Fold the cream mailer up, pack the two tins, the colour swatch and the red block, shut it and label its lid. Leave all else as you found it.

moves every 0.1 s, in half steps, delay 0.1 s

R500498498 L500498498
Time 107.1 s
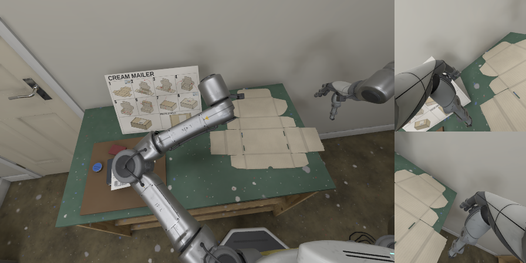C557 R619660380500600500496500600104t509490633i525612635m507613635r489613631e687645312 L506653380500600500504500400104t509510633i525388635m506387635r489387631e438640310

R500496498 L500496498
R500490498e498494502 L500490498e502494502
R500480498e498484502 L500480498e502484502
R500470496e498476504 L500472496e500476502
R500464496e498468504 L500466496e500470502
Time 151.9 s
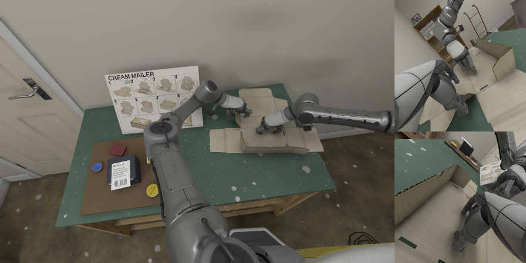C557 R571704376499600506400499500030t515519622i516583623m506547580r489544572e662627324 L536691391522598500402522503021t516472619i516418623m507453580r489457571e463624323

Ri501502502 L453530497t499504503
L464550498t499504502
L488562499t499504500
L518544498
Ri501501502 L536512498t500502499
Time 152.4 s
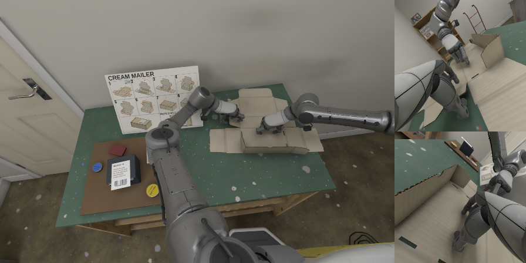C557 R571704376499600506400499500030t515519622i516583623m506547580r489544572e662627324 L529701390523597499403523503028t515479623i516418623m507453580r489457571e464630321

L543476505500500504500t500501500
L545454511501500508500
Ri501501503 L552456512501500510500
L560466514501500510500
Ri501500503 L566486513501500512500
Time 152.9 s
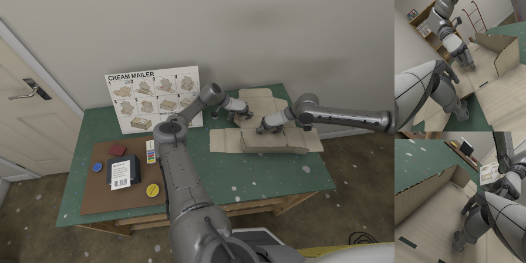C557 R571704376499600506400499500030t515519622i516583623m506547580r489544572e662627324 L540696392518598500402518503031t514482622i516418623m507453580r489457571e470626325

L568506511500500514500
L563528509500500514500
L553538506501500512500
L530526503
L508510499
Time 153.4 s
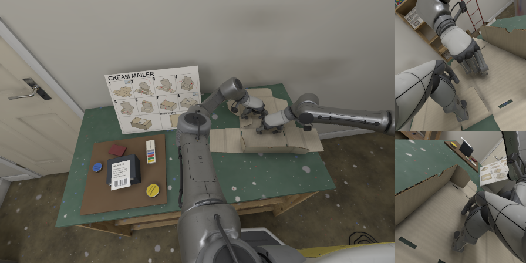C557 R571704376499600506400499500030t514519622i516583624m506547580r489544572e662627324 L557699395506600499400506503031t514482622i516418623m507453580r489457571e488625330

Ri501500502 Lt500499500
L496494496t500499500
L492462497500500496500
L481430494501500490500
L462426486500500486500
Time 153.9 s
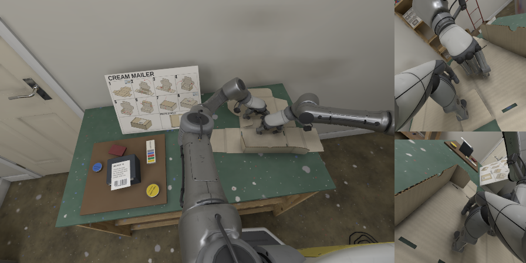C557 R571704376499600506400499500030t515519622i516583624m506547580r489544572e662627324 L557695395508600500400508503030t515481622i516418623m507453580r489457571e483621330

Rt500503502 L442438480498500486500
L425462478497500488500
L415484475497500490500
Rt500503501 L412496471499500492500
L412502471499500492500t500501500
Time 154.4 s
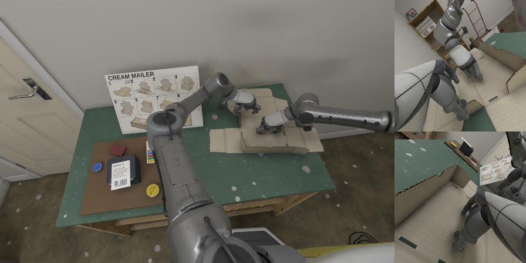C557 R571704376499600506400499500030t515519622i516583624m506547580r489544572e662627324 L539683389518598500402518503030t515481622i516418623m507453580r489457571e459618323

L414508469497500492500
L416516465497502494500
Ri501499501 L423526460
L429536457
L437542455
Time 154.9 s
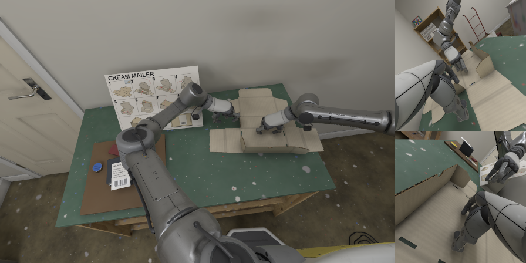C557 R570704376499600506400499500030t514519622i516583623m506547580r489544572e662627324 L519687381522597500403522503030t514482622i516418623m507453580r489457571e445620313

L445548454
Ri501499502 L460564462
L477570474
L500546486
L515514494
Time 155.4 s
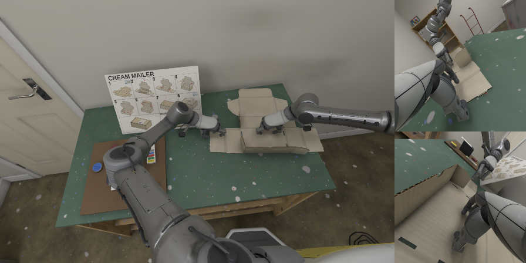C557 R570704376499600506400499500030t514519622i516583623m506547580r489544572e662627324 L506702371523597500403523503030t514482622i516418623m507453580r489457571e438627304

L520502498
L520502498
L516502500t500498501
hold
L508504501500500498500t501494501
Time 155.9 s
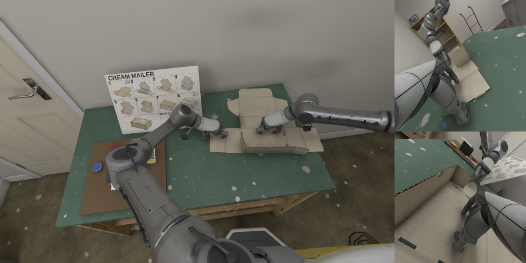C557 R570704376499600506400499500030t514518622i516583623m506547580r489544572e662627324 L508703370522598500402522503035t514486622i516418623m507453580r489457571e439628304

Lt501492501
hold
L508502499t502491501
L508498499t502490501
L508496501
L510492501t502489500
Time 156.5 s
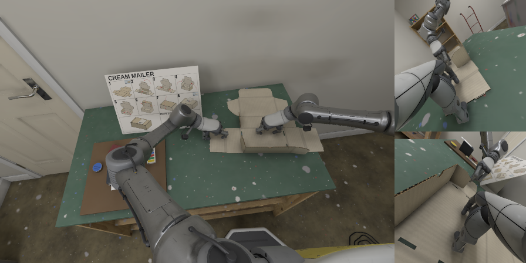C557 R570704376499600506400499500030t514518622i516583623m506547580r489544572e662627324 L508703370522598500402522503034t514485623i516418623m507453580r489457571e439628304

Rt501504502 L510486501t502488499
L512478501t502487498
Rt501505502 L514472500
L518470500t503486497
L522468500t503485497
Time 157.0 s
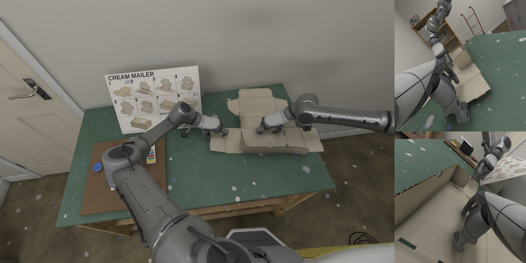C557 R570704376500600506400500500030t514518622i516582623m506547580r489544572e662627324 L509698370522598500402522502034t514485623i516418623m507453580r489457571e437625304

Ri501500502 L526468499
L528470499t503484497
L532472499t503484497
Rt501505501 L534478498t503485498
L534484498
